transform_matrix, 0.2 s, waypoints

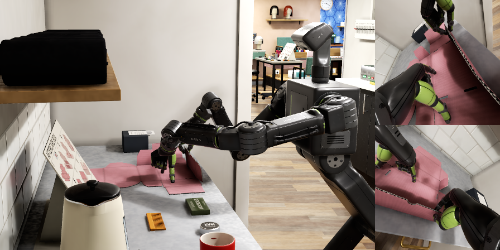R 482 -201 62, -1 -1 -100, 98 -19 0, 0, tips 12 37 122, 17 53 122, 6 43 66, -9 40 59, -21 39 53. L 577 -50 10, 1 -5 -100, -19 98 -5, 79, tips 14 20 117, 16 -103 124, 6 -43 74, -10 -40 66, -21 -39 60. Base. Camera 814 1770 576, -17 -97 -20, -99 17 0
right matrix: 0.188 0.982 -0.006 0.482 0.982 -0.188 -0.008 -0.201 -0.009 -0.004 -1.000 0.062; gripper: 0.000; thumb: 0.012 0.037 0.122; index: 0.017 0.053 0.122; middle: 0.006 0.043 0.066; ring: -0.009 0.040 0.059; little: -0.021 0.039 0.053
left matrix: -0.981 -0.194 0.014 0.577 -0.194 0.980 -0.049 -0.050 -0.004 -0.051 -0.999 0.010; gripper: 0.079; thumb: 0.014 0.020 0.117; index: 0.016 -0.103 0.124; middle: 0.006 -0.043 0.074; ring: -0.010 -0.040 0.066; little: -0.021 -0.039 0.060
base: 0.000 0.000 0.000

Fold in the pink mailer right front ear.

right matrix: 0.182 0.983 -0.010 0.483 0.983 -0.182 -0.006 -0.197 -0.008 -0.009 -1.000 0.060; thumb: 0.020 0.047 0.119; index: 0.018 0.044 0.119; middle: 0.006 0.043 0.065; ring: -0.010 0.040 0.058; little: -0.021 0.040 0.052
left matrix: -0.983 -0.182 -0.003 0.573 -0.182 0.983 -0.005 -0.048 0.004 -0.004 -1.000 -0.009; gripper: 0.064; thumb: 0.011 0.015 0.120; index: 0.020 -0.091 0.127
base: 0.000 0.000 0.001
